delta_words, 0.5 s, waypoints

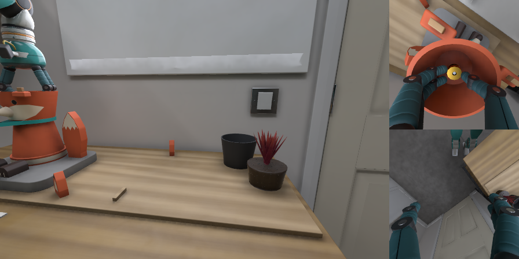R 316 -181 26, 0 100 0, -69 0 72, 126, tips 0 -75 146, 12 74 147, -12 74 147. L -433 40 485, -2 100 -1, -96 -2 -29, 25, tips 0 22 145, 12 -21 146, -12 -21 146. Base. Head 46 13. Camera 226, 0 22 97, 100 0 0

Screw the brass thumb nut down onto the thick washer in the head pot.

R right 0 L down 3 ccw 43 close 2t500499500i500504500m500503500 B500500500 E499500
